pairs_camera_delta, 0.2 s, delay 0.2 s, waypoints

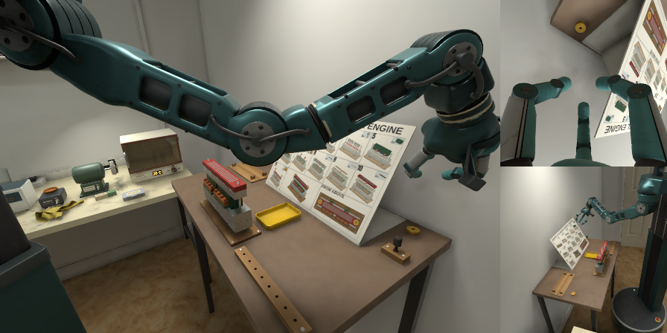R 369 0 463, 28 48 83, -70 -49 52, 41, tips 0 -29 152, 25 14 152, -25 15 152. Base. Camera 395, -7 -93 -37

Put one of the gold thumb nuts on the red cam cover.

position x=+3 y=+36 z=+14 rotation rx=-0.2 ry=-0.1 rz=-0.1 grip=+1 thumb thumb_x=+0 thumb_y=+0 thumb_z=+0 index index_x=+0 index_y=+0 index_z=+0 middle middle_x=+0 middle_y=+0 middle_z=+0 | base forward=+0 left=+0 turn_left=+0.0
